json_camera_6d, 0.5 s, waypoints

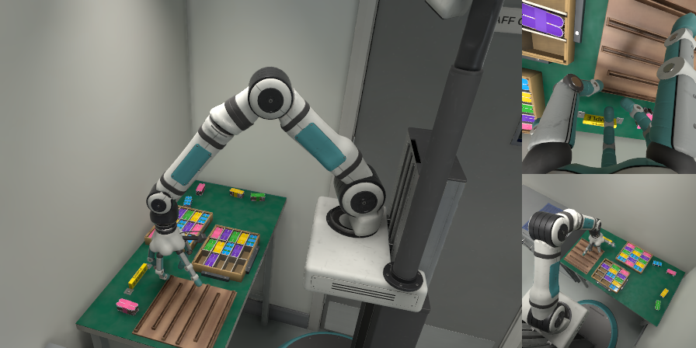R -266 283 1175, -1 87 49, -82 27 -50, 39, tips 0 -27 146, 110 -35 132, 16 22 147, -16 22 146, -112 -36 129. Base. Camera 917, 4 -86 -51
{"arm": {"position": [-0.266, 0.283, 1.175], "rotation": [0.568, 0.405, -0.717, -0.823, 0.268, -0.501], "gripper": 0.039, "thumb": [0.000, -0.027, 0.146], "index": [0.110, -0.035, 0.132], "middle": [0.016, 0.022, 0.147], "ring": [-0.016, 0.022, 0.146], "little": [-0.112, -0.036, 0.129]}, "base": [0.000, 0.000, 0.000]}

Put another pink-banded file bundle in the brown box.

{"arm": {"position": [-0.367, 0.337, 1.098], "rotation": [0.916, 0.239, -0.322, -0.399, 0.454, -0.797], "gripper": 0.039, "thumb": [0.000, -0.027, 0.146], "index": [0.113, -0.036, 0.128], "middle": [0.016, 0.023, 0.146], "ring": [-0.016, 0.022, 0.146], "little": [-0.113, -0.036, 0.129]}, "base": [0.000, 0.000, 0.000]}
